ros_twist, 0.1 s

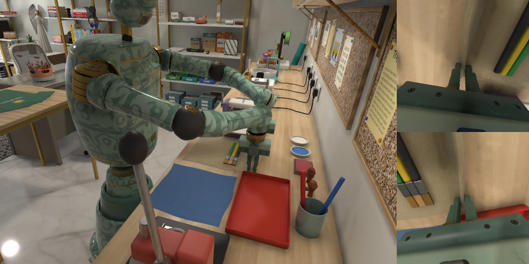R 568 -73 863, 1 -1 -100, 99 -11 1, 11. L 593 117 863, 0 0 -100, -99 12 0, 12. Base. Camera 523 -892 1393, -18 88 -44, 98 21 2

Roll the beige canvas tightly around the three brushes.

right_twist: {linear: {x: -0.017, y: 0.000, z: 0.000}, angular: {x: 0.00, y: 0.00, z: 0.00}}
right_gripper: {position: 0.006}
left_twist: {linear: {x: -0.017, y: 0.000, z: 0.000}, angular: {x: 0.00, y: 0.00, z: 0.00}}
left_gripper: {position: 0.006}
cmd_vel: {linear: {x: 0.000, y: 0.000}, angular: {z: 0.00}}
